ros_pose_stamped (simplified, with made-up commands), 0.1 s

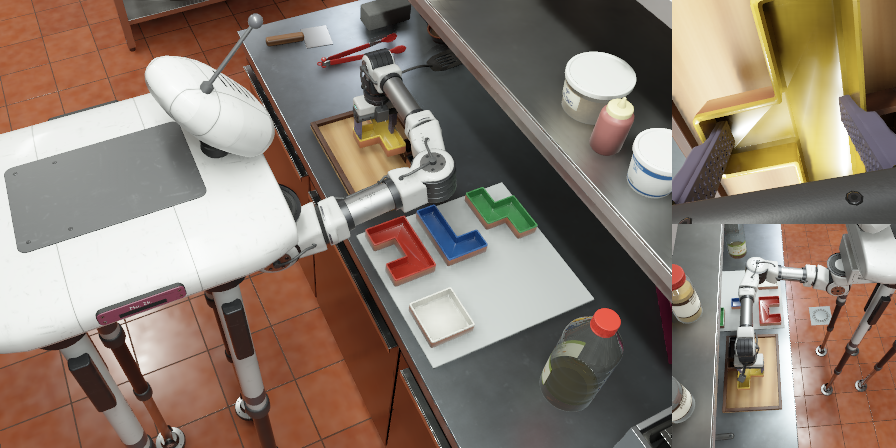R 640 335 77, 0 -1 -100, 100 -6 0, 82. Base. Camera 41 -814 1352, 24 56 -79, 92 -40 -1
pose: {position: {x: 0.6397, y: 0.3354, z: 0.0765}, orientation: {x: 0.726, y: 0.687, z: -0.004, w: 0.004}}
gripper: {position: 0.0822}
base: {forward: 0.0000, left: 0.0000, turn_left: 0.000}

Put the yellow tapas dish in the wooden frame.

pose: {position: {x: 0.6368, y: 0.3416, z: 0.0745}, orientation: {x: 0.714, y: 0.700, z: -0.002, w: 0.000}}
gripper: {position: 0.0885}
